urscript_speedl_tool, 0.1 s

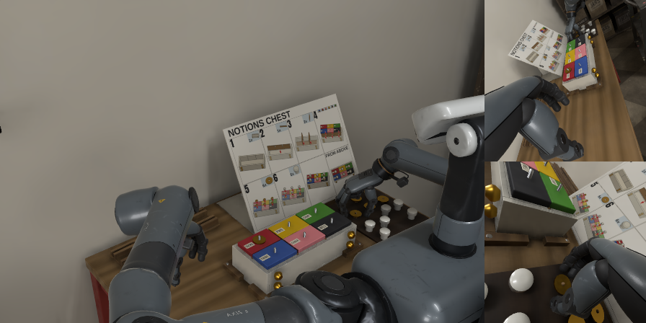R 322 912 1291, 0 100 0, -99 0 13, 43, tips 17 17 124, 26 76 125, 6 76 125, -13 40 66. L -112 727 845, 0 100 1, -43 0 -90, 66, tips 17 -6 124, 27 -88 125, 6 -88 125, -13 -40 67. Base. Camera 936, 0 50 87, 100 0 0

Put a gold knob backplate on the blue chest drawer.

speedl(in_tool([0.000, 0.000, 0.000, 0.00, 0.00, 0.00]), a=5) # right
rq_move(145) # right
set_thumb([0.000, 0.014, 0.000]) # right
set_index([-0.001, -0.010, 0.000]) # right
set_middle([0.000, -0.016, 0.000]) # right
set_ring([0.000, 0.000, 0.000]) # right
speedl(in_tool([0.000, 0.000, 0.000, 0.00, 0.00, 0.00]), a=5) # left
rq_move(80) # left
set_thumb([0.000, 0.000, 0.000]) # left
set_index([0.000, 0.000, 0.000]) # left
set_middle([0.000, 0.000, 0.000]) # left
set_ring([0.000, 0.000, 0.000]) # left
set_base([0.000, 0.000, 0.00])
